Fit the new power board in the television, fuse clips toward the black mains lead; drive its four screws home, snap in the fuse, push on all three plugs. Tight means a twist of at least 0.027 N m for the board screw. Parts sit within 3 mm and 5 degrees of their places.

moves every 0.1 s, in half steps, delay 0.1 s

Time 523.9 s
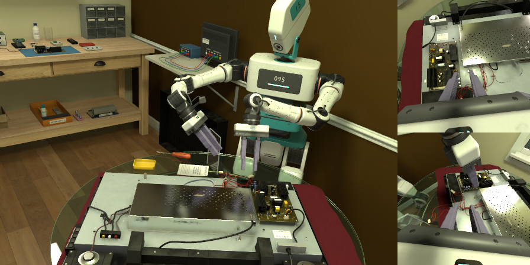C524 R532671581566571474463500407035e491632673 L560678564502590456400498491035e629638608

L515516549504464499500
R500500500 L515516549504464501500e485504509
L514516551506464501500e491494504
L515514547506466500500e490496506
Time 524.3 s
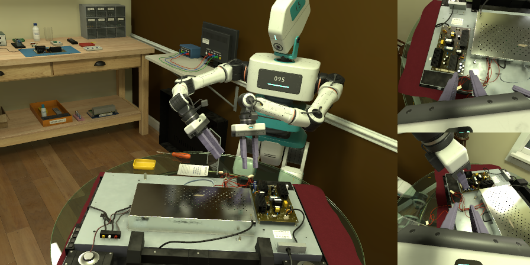C524 R533673581566571474463500407035e492632673 L563681574513591461407498464035e626639610

L512514544506468500500e488498507
L509512537506474500500e493494502
L506508526504482501500e499488498
L503506513502490500500e500492498
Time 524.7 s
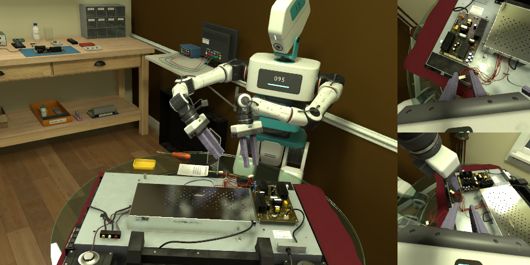C524 R533673581566571474463500407035e492632673 L566684583521592468417500445035e625638611

L501502504
hold
hold
hold
